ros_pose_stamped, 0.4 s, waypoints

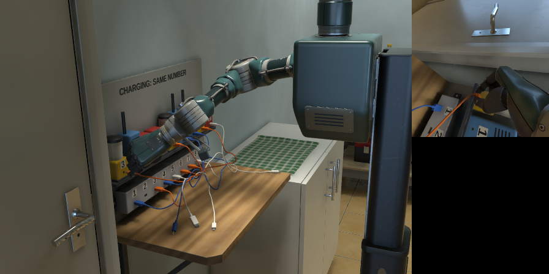R 549 114 181, 68 -17 -72, 22 97 -2, 0, tips 13 37 124, 17 57 126, 6 45 62, -10 43 56, -22 42 51. Base. Camera -146 1043 625, 43 -85 -29, -90 -44 -3
pose: {position: {x: 0.5493, y: 0.1144, z: 0.1814}, orientation: {x: 0.101, y: 0.921, z: -0.051, w: 0.373}}
gripper: {position: 0.0000}
thumb: {thumb_x: 0.0134, thumb_y: 0.0370, thumb_z: 0.1242}
index: {index_x: 0.0172, index_y: 0.0574, index_z: 0.1261}
middle: {middle_x: 0.0064, middle_y: 0.0454, middle_z: 0.0625}
ring: {ring_x: -0.0099, ring_y: 0.0429, ring_z: 0.0559}
little: {little_x: -0.0219, little_y: 0.0421, little_z: 0.0505}
base: {forward: 0.0000, left: 0.0000, turn_left: 0.000}

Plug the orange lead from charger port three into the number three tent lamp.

pose: {position: {x: 0.5494, y: 0.1145, z: 0.1813}, orientation: {x: 0.102, y: 0.921, z: -0.051, w: 0.373}}
gripper: {position: 0.0003}
thumb: {thumb_x: 0.0196, thumb_y: 0.0632, thumb_z: 0.1131}
index: {index_x: 0.0206, index_y: 0.0304, index_z: 0.1134}
middle: {middle_x: 0.0064, middle_y: 0.0445, middle_z: 0.0629}
ring: {ring_x: -0.0100, ring_y: 0.0432, ring_z: 0.0559}
little: {little_x: -0.0215, little_y: 0.0421, little_z: 0.0505}
base: {forward: 0.0001, left: 0.0000, turn_left: 0.000}
